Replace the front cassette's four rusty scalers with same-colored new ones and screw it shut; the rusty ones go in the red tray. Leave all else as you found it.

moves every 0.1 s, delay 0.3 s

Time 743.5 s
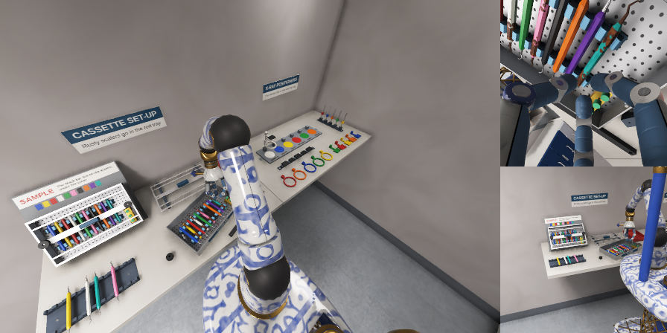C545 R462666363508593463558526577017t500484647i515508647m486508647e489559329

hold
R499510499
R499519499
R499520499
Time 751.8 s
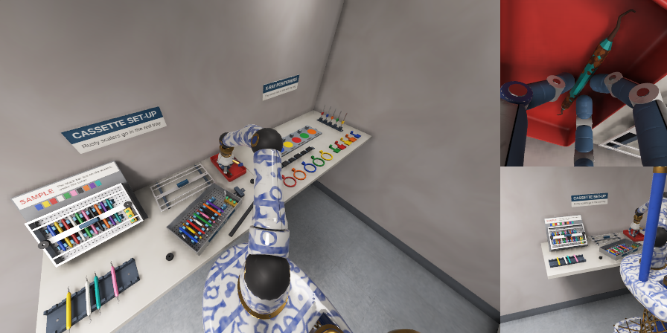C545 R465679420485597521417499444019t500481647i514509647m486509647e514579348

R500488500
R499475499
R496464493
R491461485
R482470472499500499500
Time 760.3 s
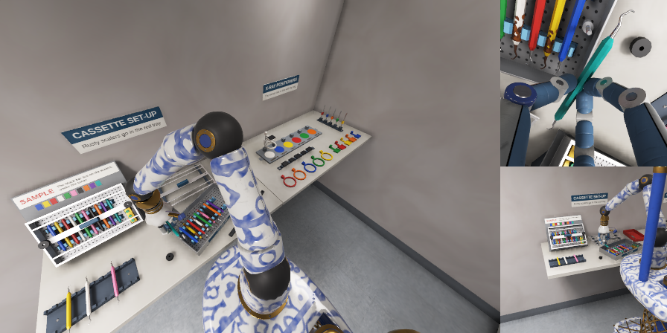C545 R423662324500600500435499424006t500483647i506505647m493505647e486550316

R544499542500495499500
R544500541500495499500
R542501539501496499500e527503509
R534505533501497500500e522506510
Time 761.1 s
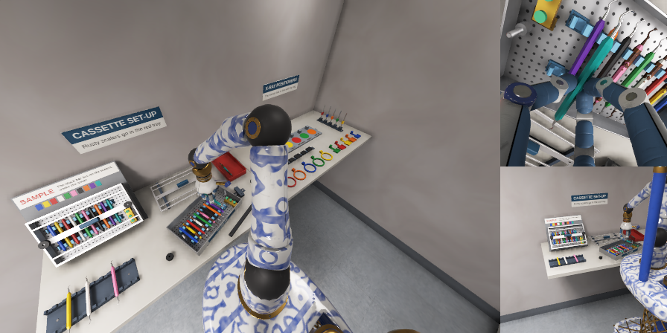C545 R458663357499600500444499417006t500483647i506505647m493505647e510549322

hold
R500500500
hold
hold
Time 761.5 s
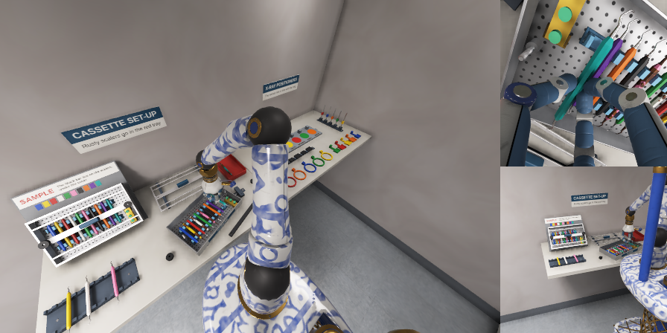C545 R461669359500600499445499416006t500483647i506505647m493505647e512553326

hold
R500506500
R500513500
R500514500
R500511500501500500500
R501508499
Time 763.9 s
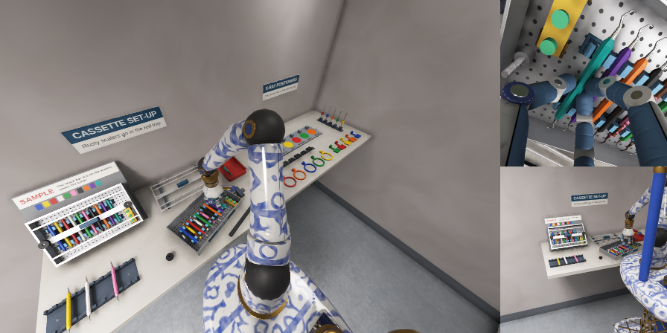C545 R461676360500600500445500416011t500482647i509507645m491506646e509556330

hold
Ri503503501
hold
Rm498503502
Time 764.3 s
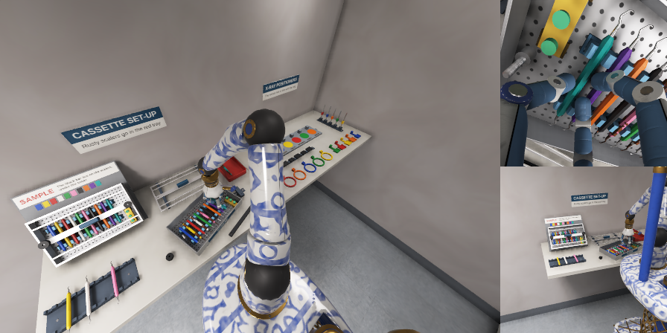C545 R461676360500600500445500416021t500482647i517508646m484508646e509556330

R500497499i501504502m499503502
R500489499
R498485497t500504500i497500500m504499500
R496487494i494496499m505497499
R491492488t500503499i494496498m506496498
R486497479t500501500i498498500m502498500
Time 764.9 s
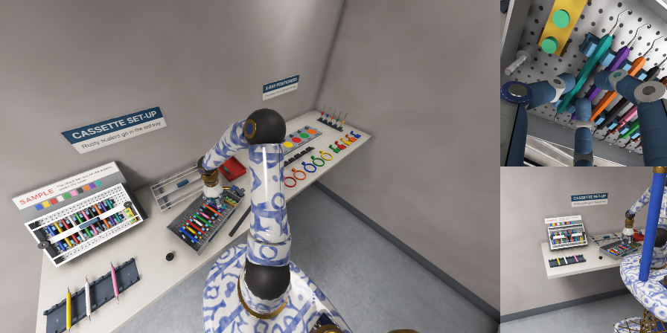C545 R461674359500600500445500416025t500481647i519511647m482511647e510555329

R482499473t500501499i499499499m502499499
R481500471t500504498i495497497m505497497
R483500475t500501500i499499499m501499499
R487500480t500502499i496498498m504497498
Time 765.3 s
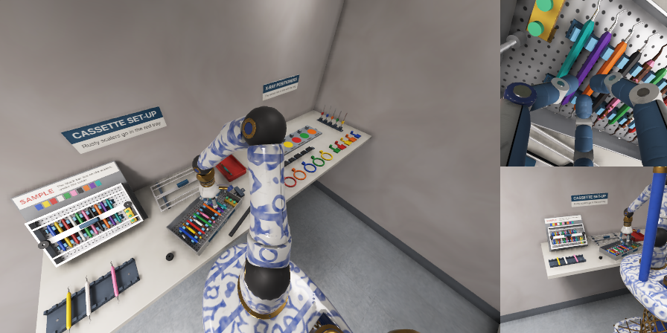C545 R457671354500600501445500416014t500485646i513508646m487507646e508552325

R491500487t500502499i496498498m504498498
Ri496498499
hold
Ri499499500m501499500
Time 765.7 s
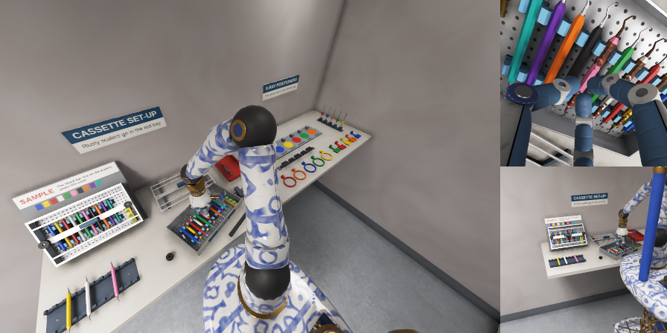C545 R451671344500600501445501416009t500487645i511506645m490506645e503550322

Rt500496503i505503503m494503504
R500502500i505503503
R500509500t500497502
R501513500
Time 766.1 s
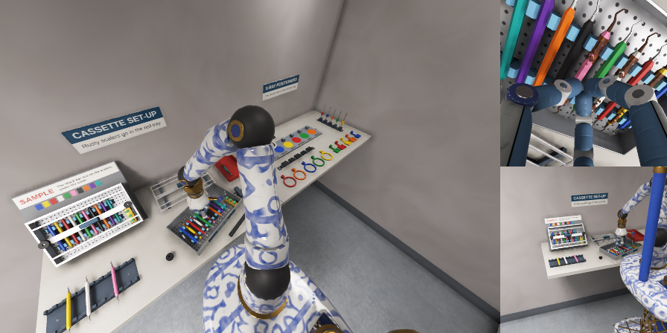C545 R450671342500600500445500416003t500489644i508505644m493504643e502550322

R501513501
R500509500
R500507500
R501505500
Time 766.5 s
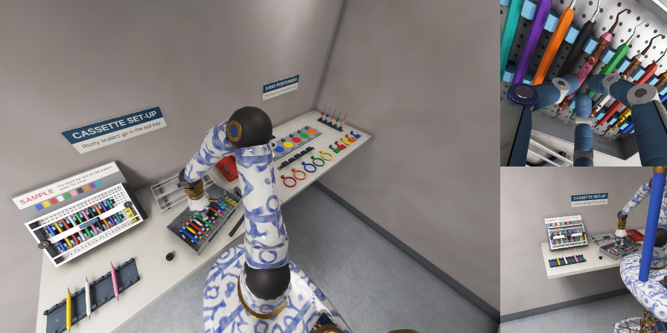C545 R450674342500600500445500416013t500486647i512507647m487507647e501551323

R501505500
R500506500t500499500m500501500
R500507500
R500507500t500498501
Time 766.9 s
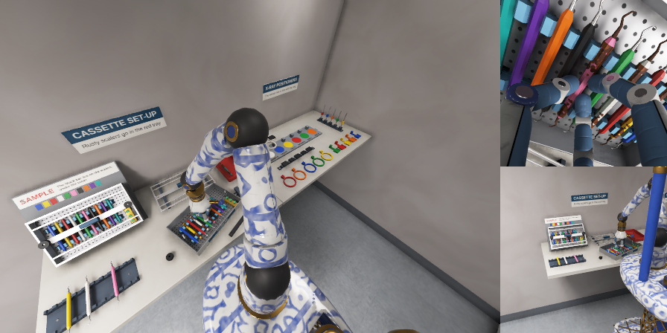C545 R450677343500600500445500416012t500486646i512507646m487507647e500553325

Rt500497501
Ri502502502m499502501
Rt500497502
Rt500497502m499503501
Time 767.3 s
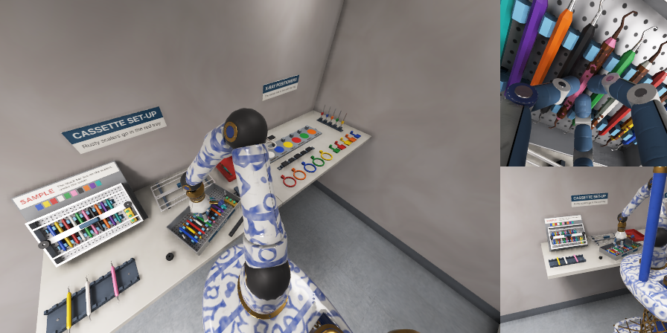C545 R449678343500600501445501416011t500487646i512506646m488506646e499553326

Ri498499501m503500501
Rt500497501i497499501m503499501
R501507500499500500500
Ri496499500m504499500
R501507501i495499500m505499500
Ri495498500
Rm506498500
Ri494498500
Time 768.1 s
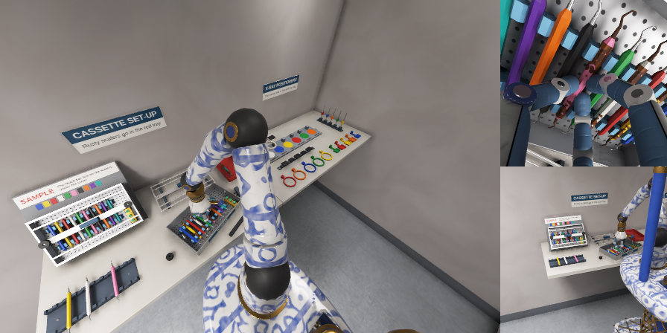C545 R449677343500600500445500416009t500486646i510505647m489505647e499553326

Rm507498499
Rt500501500i496499498m505499498
Rt500504498i492497495m509497495
Rt500505498i491496494m510496494
hold
Ri492496496m509496496
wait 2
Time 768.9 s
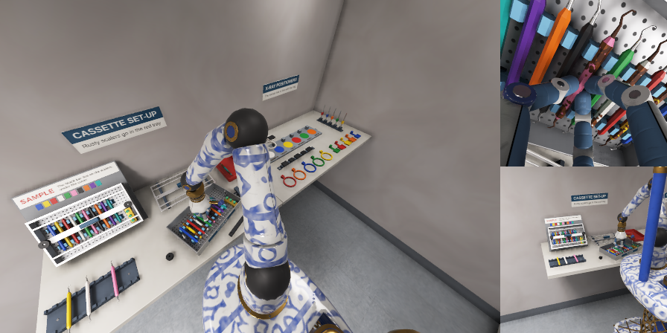C545 R449678343500600500445500416007t500486645i508505646m491505647e499553326

R500505499t500503499
R500503498500500499500
R499502498504500497500
R499502498507500495500
R499502497509500494500
R499501497509500493500
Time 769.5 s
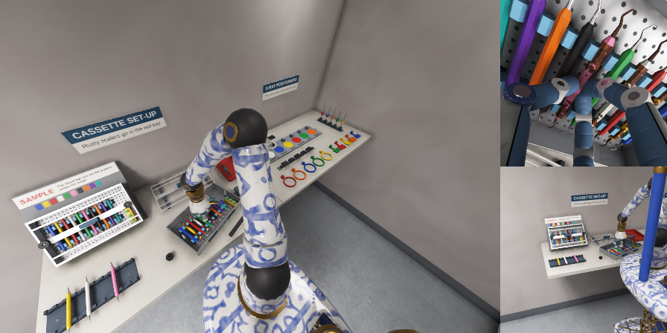C545 R449678342500600500445500416005t500486645i505505645m492504646e499553325

R499501497510500493500
R499501498510500493500e481499490
R500500498510500493500
R499500498509500494500
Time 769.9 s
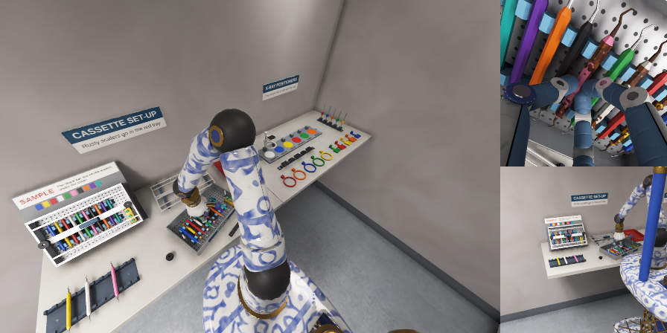C545 R449677342507599512446514417004t500485646i505504645m492503646e491551320

R500499498506500496500
R500498499502500498500
R501496500496500502500
R501495502492500505500
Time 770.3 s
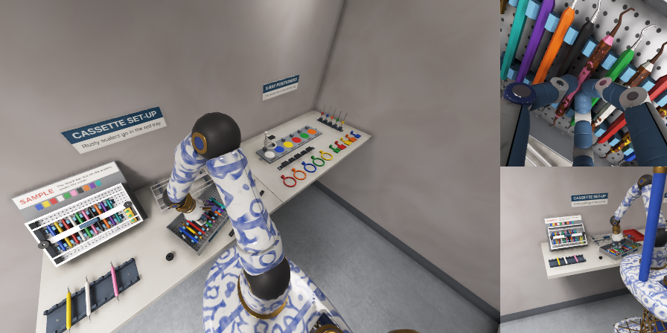C545 R449677341516595525448530420004t500485646i505503645m493503646e484550315

R501496502493500505500
R500499501
hold
hold
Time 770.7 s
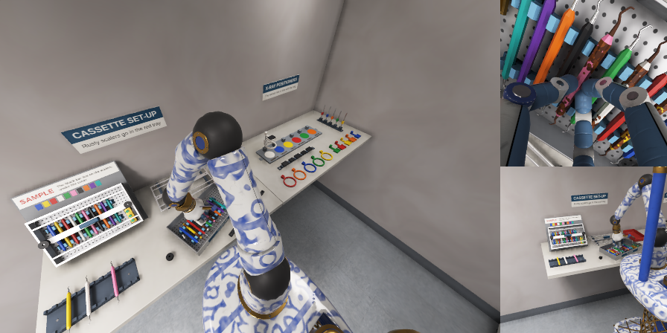C545 R449676341514597522447526419004t500485646i505504645m493504646e487550316

hold
hold
hold
hold
R500501500
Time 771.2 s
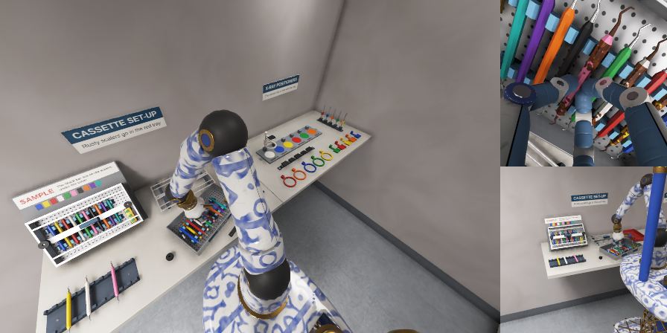C545 R449675341512597519447523418004t500485646i505504645m493504646e488549316

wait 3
R500496500
R500493500
R500489500
R501484501
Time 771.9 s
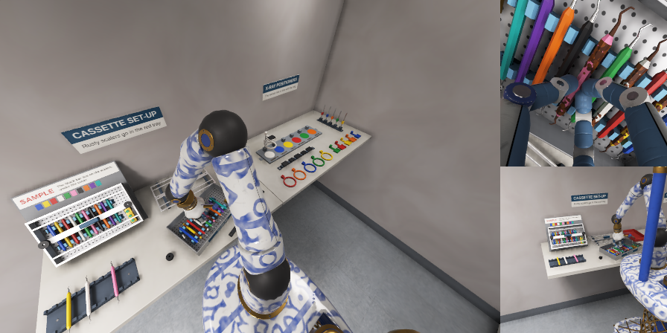C545 R449676341512597519447523418004t500485646i505504645m493504646e488550317

R501476504
R503471509500501500500
R507478523499502501500
R510489538498504502500
